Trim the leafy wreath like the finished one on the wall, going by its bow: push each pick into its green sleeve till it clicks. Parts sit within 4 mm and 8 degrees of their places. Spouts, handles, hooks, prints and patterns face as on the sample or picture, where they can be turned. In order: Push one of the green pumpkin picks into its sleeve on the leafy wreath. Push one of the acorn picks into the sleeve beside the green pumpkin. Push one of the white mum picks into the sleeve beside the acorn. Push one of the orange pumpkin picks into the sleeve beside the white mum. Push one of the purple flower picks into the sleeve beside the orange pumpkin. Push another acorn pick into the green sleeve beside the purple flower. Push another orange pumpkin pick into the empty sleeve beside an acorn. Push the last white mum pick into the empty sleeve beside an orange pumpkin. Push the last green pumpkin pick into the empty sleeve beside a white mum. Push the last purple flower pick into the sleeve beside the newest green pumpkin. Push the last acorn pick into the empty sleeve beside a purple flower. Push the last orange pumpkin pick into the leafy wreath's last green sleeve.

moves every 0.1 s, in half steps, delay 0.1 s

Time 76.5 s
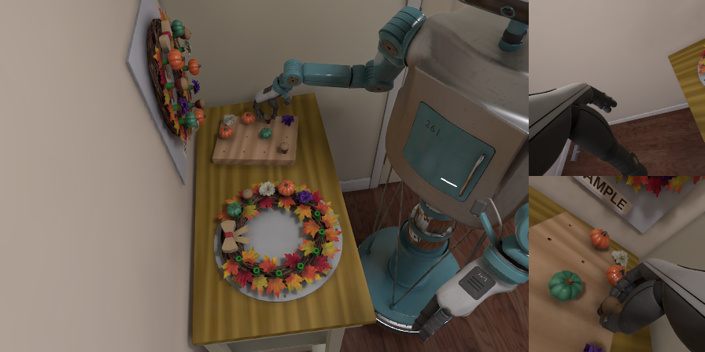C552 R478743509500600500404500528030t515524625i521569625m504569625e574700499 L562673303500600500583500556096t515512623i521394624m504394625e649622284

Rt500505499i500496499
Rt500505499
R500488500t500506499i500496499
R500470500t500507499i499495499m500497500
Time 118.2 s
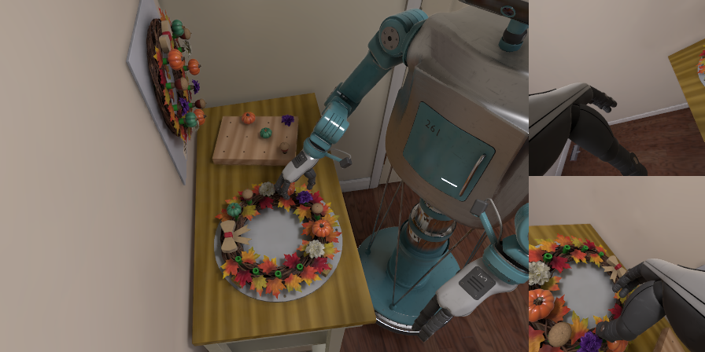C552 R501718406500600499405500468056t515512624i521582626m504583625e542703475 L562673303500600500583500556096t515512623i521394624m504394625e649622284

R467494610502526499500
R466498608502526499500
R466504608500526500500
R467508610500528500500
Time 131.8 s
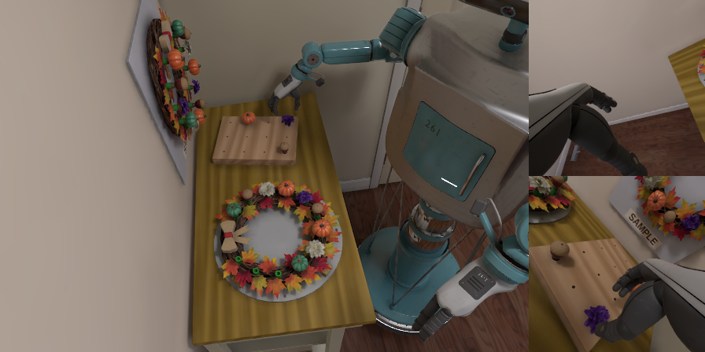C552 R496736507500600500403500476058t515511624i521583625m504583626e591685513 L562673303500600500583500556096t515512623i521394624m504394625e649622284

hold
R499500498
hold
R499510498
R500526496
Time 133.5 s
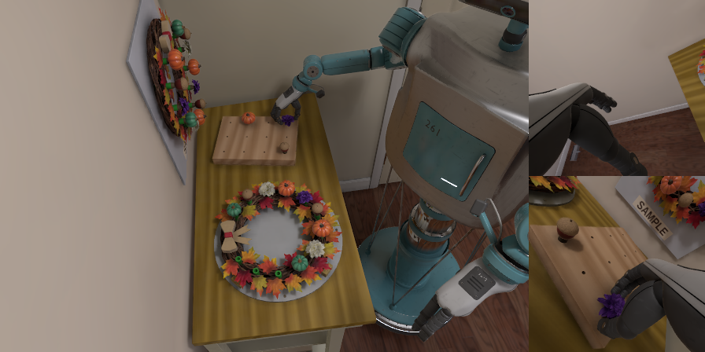C552 R497748507500600500403500476044t515517624i521574625m505576625e590688510 L562673303500600500583500556096t515512623i521394624m504394625e649622284

R498480501i500492499m500495499
R500456500
R498426497501498502500t500510498
R494406490500494500500m500498500
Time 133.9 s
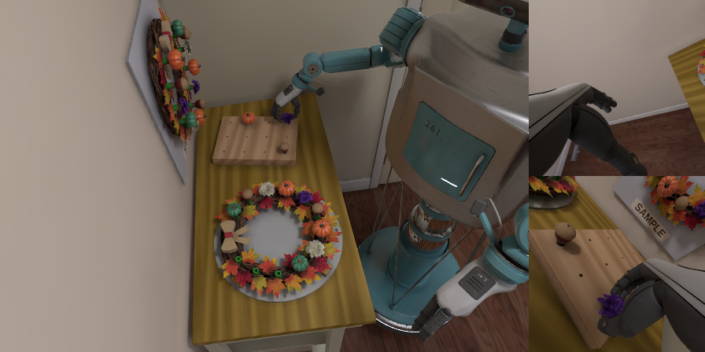C552 R497744507500600500403500476041t515518624i521573625m505575625e590687511 L562673303500600500583500556096t515512623i521394624m504394625e649622284

R485402469500492500500
R474414446500488500500
R464444422500486500500
R457472405499486498500
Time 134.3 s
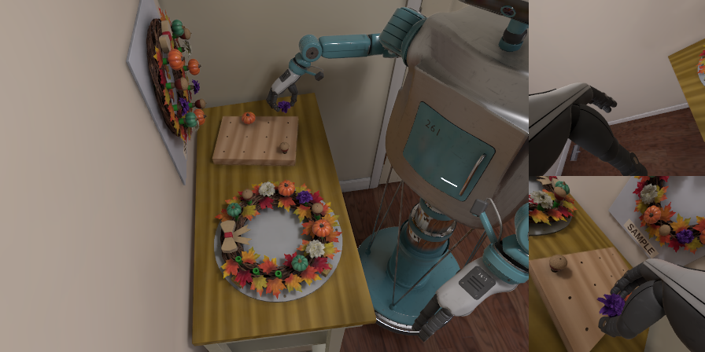C552 R494725501500600500404500471039t515519624i521573625m505574625e588682516 L562673303500600500583500556096t515512623i521394624m504394625e649622284

R454490397499484498500t501509499i500492499m500496499
R457496393498484501500
R465500391498482501500
R475500388500482500500t501508499i499494499m500498500
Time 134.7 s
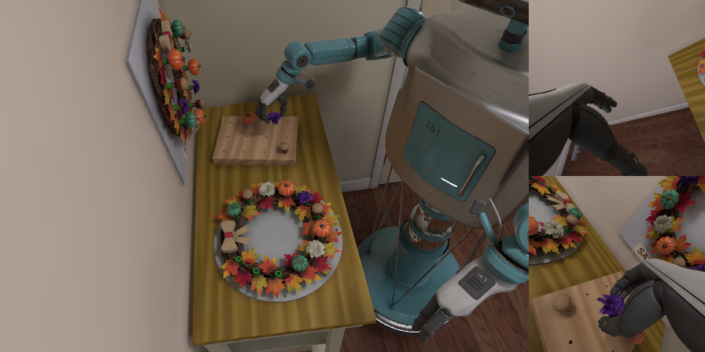C552 R485721481500600500408500461038t515520624i521572625m505573625e573684517 L562673303500600500583500556096t515512623i521394624m504394625e649622284

R481500387500480500500t501506500i499495499
R486500384498480501500t501504500i499496499m500499500
R491500384498480501500t501503500
R493498385498480501500t500502500i500498500m499500500e435520456
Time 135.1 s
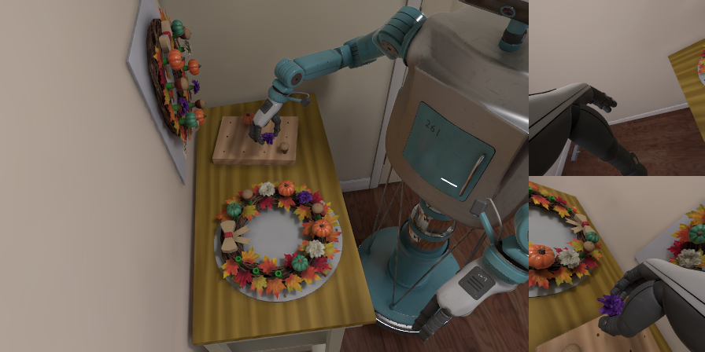C552 R480721457500600500414501448037t515520624i521571625m505573625e557686513 L562673303500600500583500556096t515512623i521394624m504394625e649622284

R498498385498478501500t500502500m500501500e437522448
R502500384498478501500t500501500i500499500e439524440
R505500385500478500500m500501500e443524433
R505500385500480500500
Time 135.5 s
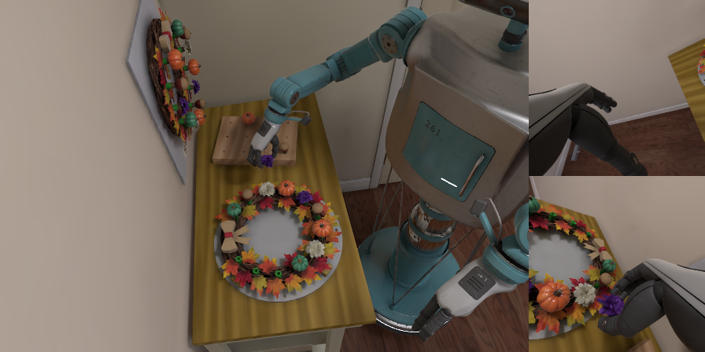C552 R479721433500600500423500436039t516519625i521572626m504573625e543690502 L562673303500600500583500556096t515512623i521394624m504394625e649622284

R507500384497480499500t500501500
R509500385497480499500
R509498385498480501500i500499500
R508498386500482500500t500501500
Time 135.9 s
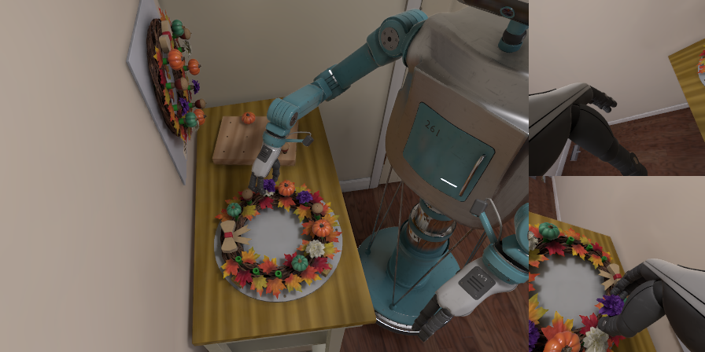C552 R481721409500600500433500426039t516519625i521572626m504574625e533695486 L562673303500600500583500556096t515512623i521394624m504394625e649622284

R507500384500482500500
R508500383498482501500
R509500385498484501500
R510498387498486501500
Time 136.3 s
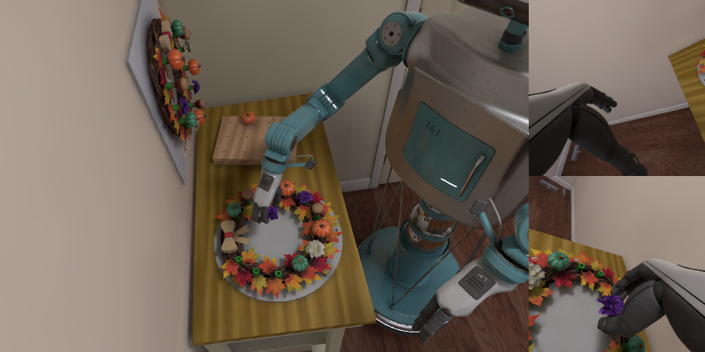C552 R482721385500600501443501418040t515518625i521572626m504574625e527696466 L562673303500600500583500556096t515512623i521394624m504394625e649622284

R509500388498488501500
R507502393498490501500
R507506414500492500500
R506510440500494500500
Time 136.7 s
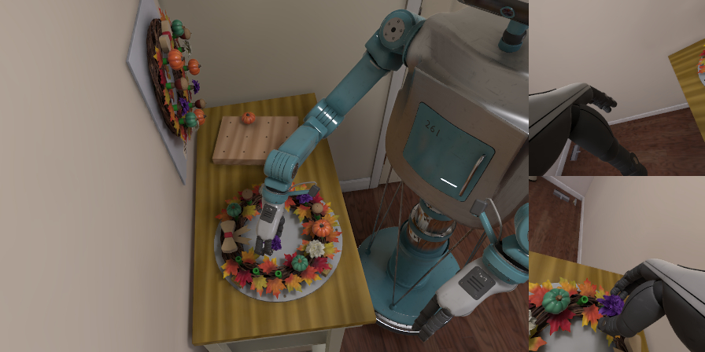C552 R484722362500600500451500413040t515518625i521572626m504574625e524693446 L562673303500600500583500556096t515512623i521394624m504394625e649622284

R501508470e497490481
hold
hold
hold
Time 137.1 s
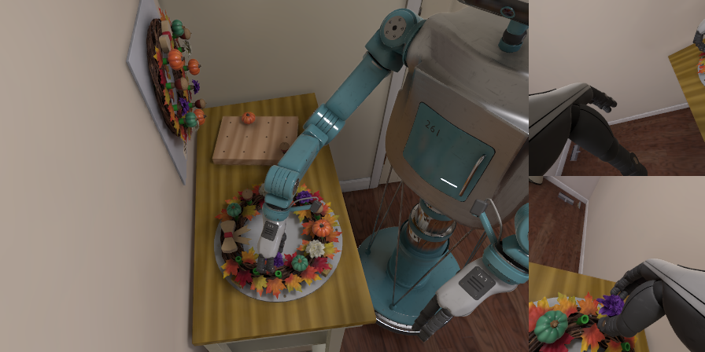C552 R484723354500600501453501412040t515518625i521572626m504574625e523691439 L562673303500600500583500556096t515512623i521394624m504394625e649622284

hold
R503522501
R504544500t499501499
R504558500
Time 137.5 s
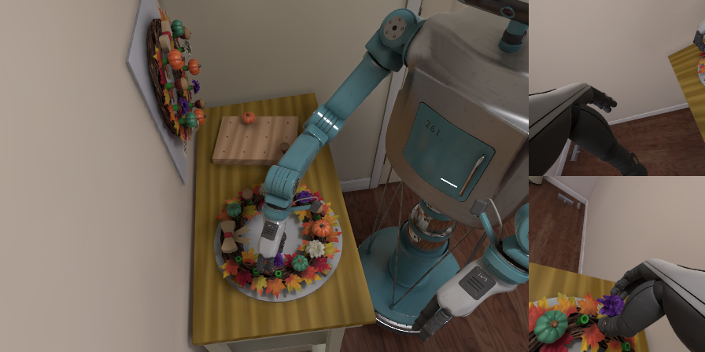C552 R484724354500600500453500412040t515518625i521572626m504574625e524691440 L562673303500600500583500556096t515512623i521394624m504394625e649622284

R503560501
R501558502t500504500i500497499m500499500
R501550502
R500538500
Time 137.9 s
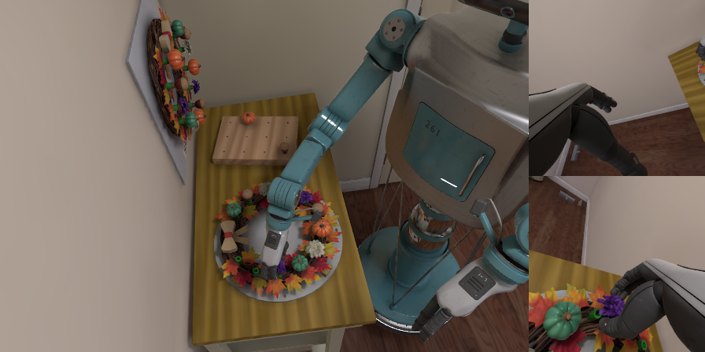C552 R485736354500600500453500412040t515518624i521572626m504574625e527694440 L562673303500600500583500556096t515512623i521394624m504394625e649622284

R500528500t501504500
Rt501505500i500497500m500499500
R500504500i500496500
Rt500504499m500499500
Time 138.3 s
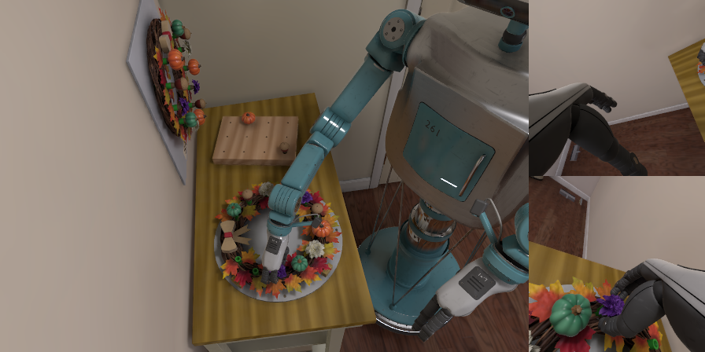C552 R485742354500600500453500412039t515519625i521572625m504573625e528695440 L562673303500600500583500556096t515512623i521394624m504394625e649622284

hold
Rt500503499i500498499
Rt500502500i500499500
Rt500500501i500501500
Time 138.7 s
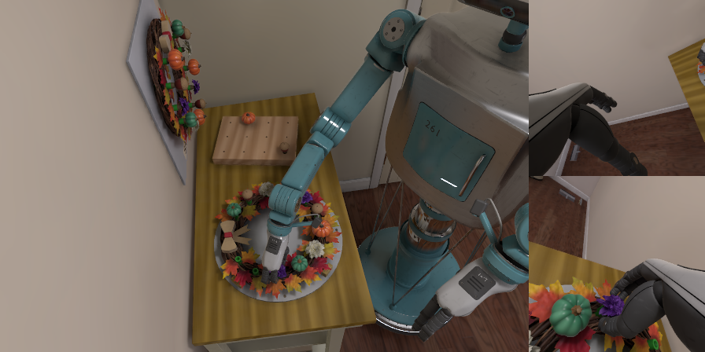C552 R485742354500600500453500412038t515519624i521571625m504573625e528695440 L562673303500600500583500556096t515512623i521394624m504394625e649622284

Rt500499500m500501500
Rt500498500i500502500m500502500
Rt500498500i500503500m500503500
Rt500497500i500503500m500504500
Rt500495500i500507500m500505500
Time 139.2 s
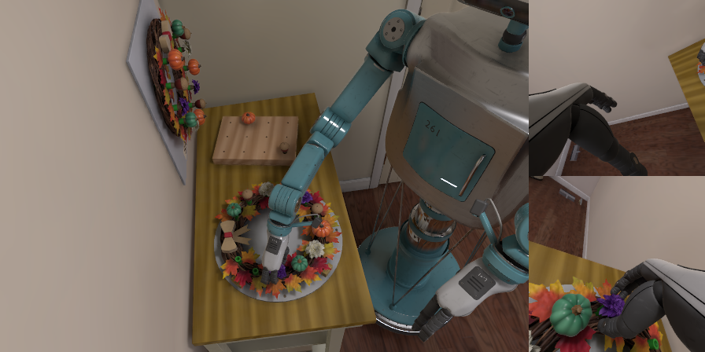C552 R485742354500600500453500412043t515516625i521574626m504575625e528695440 L562673303500600500583500556096t515512623i521394624m504394625e649622284

Rt500497500
Ri500504500
Rt501501500
R500494500
R500484500
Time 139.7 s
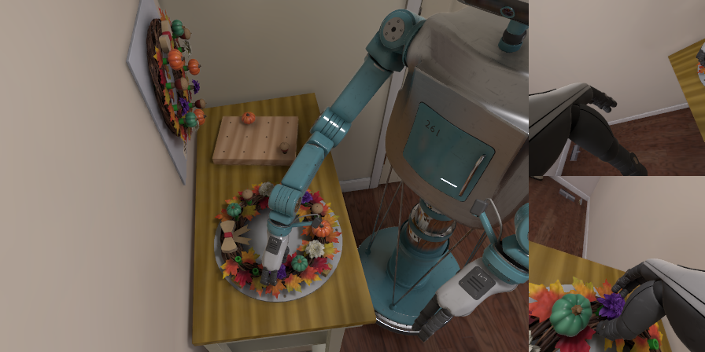C552 R485742354500600500453500412052t515513625i521580626m504579625e528695440 L562673303500600500583500556096t515512623i521394624m504394625e649622284

R500476500t500506500i500494500m500494500
R500474500t500512500i500489500m500489500e488492507
R500480500t500512500i500488500m500489500e488492507
R500490500t500504499i500498499m500499499e493494504
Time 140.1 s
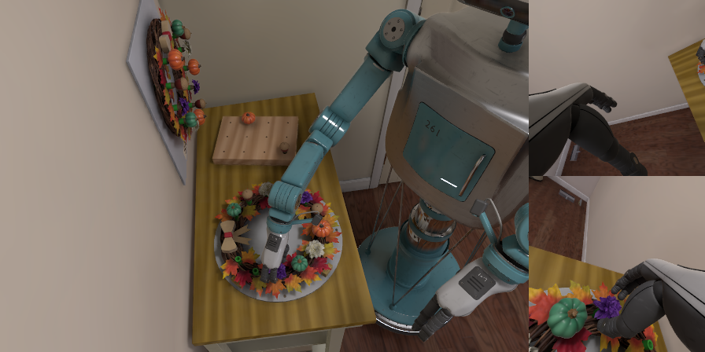C552 R485738354500600500453500412041t515519625i521574626m504574625e527694440 L562673303500600500583500556096t515512623i521394624m504394625e649622284

Rt500503498i500500499m500502499
Rt500508498i500495499m500497499
Rt500509499i500493499
Rt500500501i500498501m500497501
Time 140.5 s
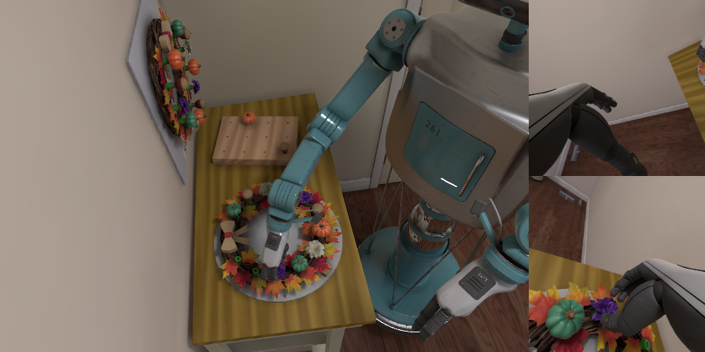C552 R485737354500600500453500412029t515526623i521569625m504571624e526693441 L562673303500600500583500556096t515512623i521394624m504394625e649622284

Rt500500501i500498501m500497501
R500500500t500497501i500501501m500499501
Rt500502500i500498500m500499500
Rt500507498i500495498m500498499
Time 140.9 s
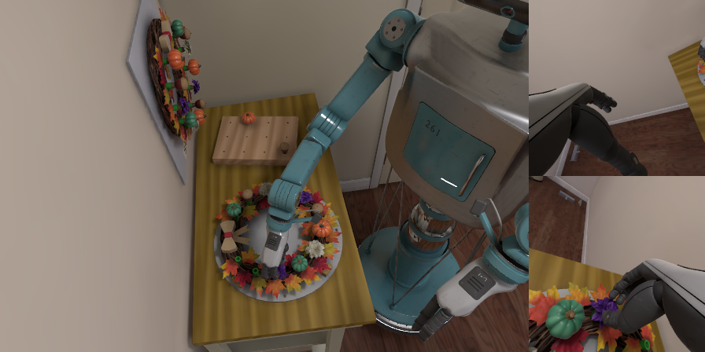C552 R485737354500600500453500412022t515529624i521565626m504566625e526693441 L562673303500600500583500556096t515512623i521394624m504394625e649622284

R501506502t501509498i500494498m500497499
R501514502t501509498i500495498m500497499
R502524503
R503532505503500498500
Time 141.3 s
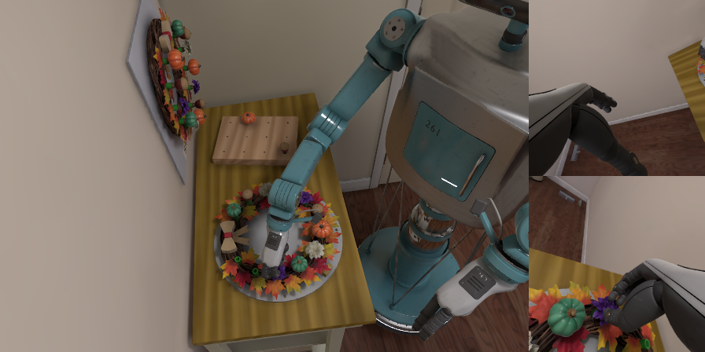C552 R485737354500600500453500412013t516534623i521560624m504564624e526693441 L562673303500600500583500556096t515512623i521394624m504394625e649622284

R504540507505500497500i500499500
R505542509505500497500t501503499
R505546509505500497500
Rt501503500
Ri500500501
